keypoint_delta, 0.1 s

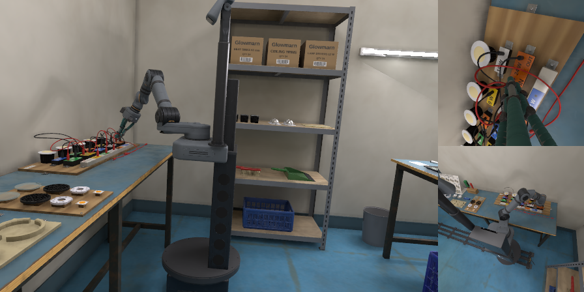R -625 286 1925, -51 86 3, 48 25 84, 10. Base. Camera 1124, 1 16 99, 100 -6 0

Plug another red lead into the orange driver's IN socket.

R501505500505503508495497491 B500500500
